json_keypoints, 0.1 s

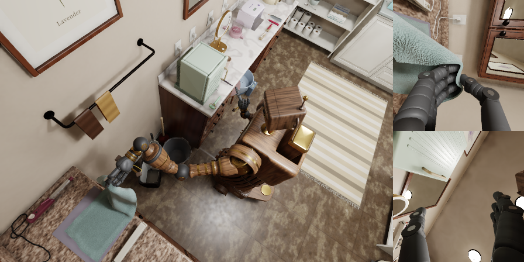R 314 -254 932, 44 9 90, -75 58 31, 126, tips 0 -75 145, 23 74 147, 0 74 147, -23 74 147. L 546 753 1128, 0 98 -18, 0 18 98, 3, tips 0 9 144, 23 -8 146, 0 -11 147, -23 -8 146. Camera 197 712 2105, 16 -40 -90, -82 -56 10
{"right": {"points": [261.8, -264.0, 824.7, 368.8, -296.3, 909.8, 259.2, -210.9, 954.7], "thumb": [0.0, -75.3, 145.1], "index": [23.0, 73.7, 146.7], "middle": [0.0, 73.7, 146.7], "ring": [-23.0, 73.7, 146.7]}, "left": {"points": [546.4, 635.1, 1149.2, 546.3, 755.2, 1139.4, 546.3, 751.2, 1117.0], "thumb": [0.0, 9.2, 144.3], "index": [23.0, -8.0, 145.9], "middle": [0.0, -11.3, 147.2], "ring": [-23.0, -7.9, 146.0]}}

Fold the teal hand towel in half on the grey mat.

{"right": {"index": [23.0, 73.6, 146.8], "middle": [0.0, 73.6, 146.8], "ring": [-23.0, 73.6, 146.8]}, "left": {"points": [547.6, 638.1, 1131.3, 546.3, 757.9, 1119.7, 546.3, 754.3, 1100.0], "thumb": [0.0, 8.6, 144.1], "index": [23.0, -7.6, 145.7], "middle": [0.0, -9.3, 146.3], "ring": [-23.0, -7.1, 146.0]}}
